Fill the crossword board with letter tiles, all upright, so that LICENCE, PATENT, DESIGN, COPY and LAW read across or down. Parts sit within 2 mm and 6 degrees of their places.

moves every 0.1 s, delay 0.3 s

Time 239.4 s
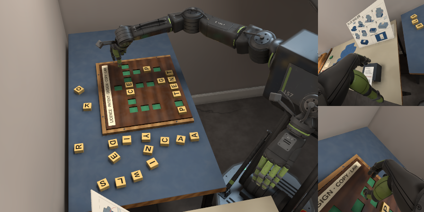C545 R450733552501600501461500592042t515519624i524576625m506575626r490541566l478539559e533677550 L580699384500600500573500568096t515512623i521394624m504394625r487393622l472396602e652657345

hold
hold
hold
hold
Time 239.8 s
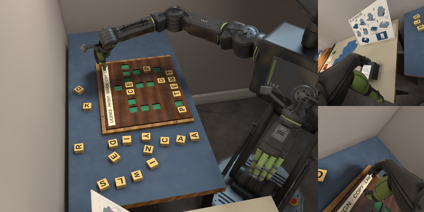C545 R435733547501600501454500589042t515519624i524576625m506575626r490541566l478539559e518677553 L578699390500600500567500574096t515512623i521394624m504394625r487393622l472396602e654657357

hold
hold
hold
hold
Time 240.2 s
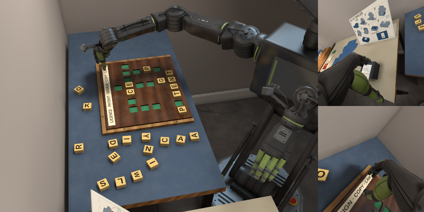C545 R435732546501600501454499589042t515519624i524576625m506575626r490541566l478539559e518677552 L579700389500600500567500574096t515512623i521394624m504394625r487393622l472396602e654657357

hold
R503498492500498500500t500503500i500499500m500498499
R503500482500494500500t501507499i500497500m500496499r500500498l501500499
R505502464500489500500t500502500i500499500m500498500r500499500l501500500
